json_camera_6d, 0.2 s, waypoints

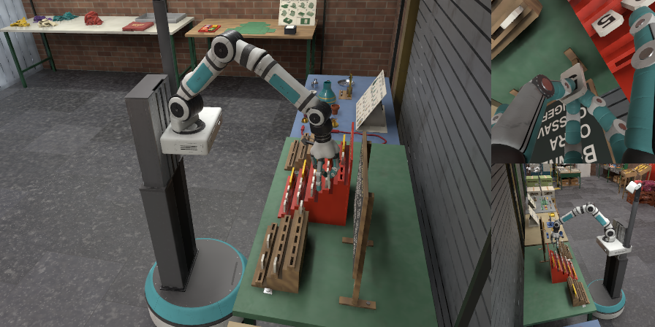R 313 39 1511, 23 85 48, 95 -8 -32, 5, tips 0 -10 146, 90 -29 145, 6 9 146, -7 9 146, -89 -29 145. Base. Camera 1144, -5 -84 -54
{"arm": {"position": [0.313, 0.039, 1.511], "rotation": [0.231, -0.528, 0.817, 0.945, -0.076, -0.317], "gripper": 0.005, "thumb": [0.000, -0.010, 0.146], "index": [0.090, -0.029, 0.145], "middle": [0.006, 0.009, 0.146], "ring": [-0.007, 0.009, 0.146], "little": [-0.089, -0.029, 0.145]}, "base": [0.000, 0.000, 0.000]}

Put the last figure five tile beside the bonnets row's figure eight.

{"arm": {"position": [0.339, 0.002, 1.542], "rotation": [0.230, -0.529, 0.817, 0.943, -0.085, -0.320], "gripper": 0.000, "thumb": [0.000, 0.003, 0.138], "index": [0.090, -0.030, 0.145], "middle": [-0.001, -0.001, 0.139], "ring": [0.000, 0.000, 0.139], "little": [-0.089, -0.029, 0.145]}, "base": [0.000, 0.000, 0.000]}
